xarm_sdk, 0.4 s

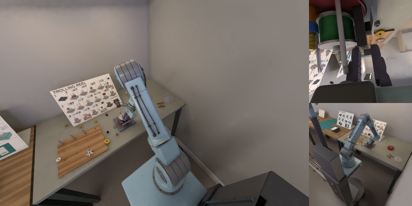R 523 23 890, 2 68 -73, -100 2 -1, 16. Base. Camera 5 135 1512, 57 -44 -70, -61 -79 0
arm.set_servo_cartesian([523.2, 22.8, 890.1, -179.1, 42.9, -90.4])
arm.set_gripper_position(189)
base.move(0.0, 0.0, 0.0)

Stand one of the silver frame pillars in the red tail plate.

arm.set_servo_cartesian([525.2, 25.3, 915.4, -179.0, 42.2, -89.3])
